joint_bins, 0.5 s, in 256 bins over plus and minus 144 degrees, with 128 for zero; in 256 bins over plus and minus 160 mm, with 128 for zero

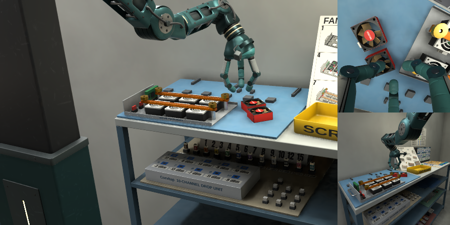R joints 12 38 56 -40 -90 -97, 560 -173 973, -1 0 -100, 12 99 0, 37, tips 0 -26 152, 23 13 152, -23 13 152. Torso joints 833. Base. Camera -742 -813 1444, 76 54 -35, 54 -83 -11

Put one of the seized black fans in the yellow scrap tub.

132 120 138 144 149 88 64 128 128 128 128 128 128 128 128 128 128 128 128 128
